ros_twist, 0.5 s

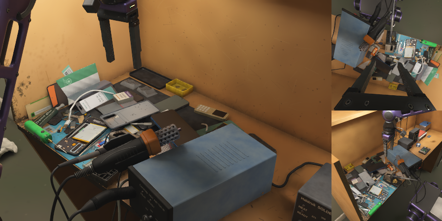R 511 210 1061, 5 -6 -100, -17 98 -6, 64. Camera -68 -455 1493, 62 57 -54, 68 -73 1

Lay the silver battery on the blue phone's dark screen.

twist: {linear: {x: -0.009, y: 0.188, z: -0.124}, angular: {x: -0.04, y: -0.01, z: 0.12}}
gripper: {position: 0.064}
